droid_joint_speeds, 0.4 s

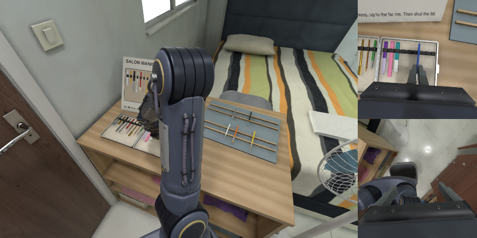R joints 24 -25 26 104 -9 98 -2, 240 -260 322, 0 0 -100, 0 -100 0, 110. L joints 5 9 -89 122 54 32 -89, 133 572 56, 28 27 -92, 71 -71 0, 5. Torso joints 442. Base. Head 67 44. Camera 2 76 660, 28 66 -70, 92 -39 0

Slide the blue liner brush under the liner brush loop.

[0.00, 0.00, 0.00, 0.00, 0.00, 0.00, 0.00, 0.00, 1.08, 0.20, 0.55, -0.06, 0.45, 0.34, -0.70, 1.00, 0.001, 0.000, 0.000, 0.000, 0.00, 0.00]
